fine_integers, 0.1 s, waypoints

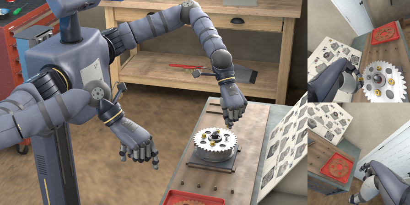R 460 -324 1102, 0 0 -100, 100 0 0, 56, tips 15 -1 125, 15 95 126, 6 44 74, -10 40 65, -22 39 59. L 589 99 1010, 0 0 -100, -68 73 0, 1, tips 15 -35 124, 16 -57 126, 7 -45 63, -10 -43 56, -22 -42 51. Base. Camera 939 -1207 1826, -38 79 -48, 91 42 -4
45954,-32354,110159,22209,22183,34,5588,1518,-136,12459,1469,9518,12559,634,4387,7383,-992,3983,6546,-2172,3868,5908,58935,9944,100976,-11562,29176,-20,136,1473,-3468,12407,1580,-5717,12593,676,-4492,6307,-1009,-4337,5569,-2202,-4157,5071,0,0,0

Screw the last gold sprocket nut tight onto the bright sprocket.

45956,-32332,110205,22206,22180,43,5688,1514,-135,12457,1477,9556,12559,636,4360,7313,-994,3986,6560,-2069,3815,5763,58644,8235,98682,-12252,28938,29,0,1603,-4927,11922,1796,-4310,12032,671,-4433,6355,-1040,-4276,5592,-2168,-4156,5064,-6,-4,-6
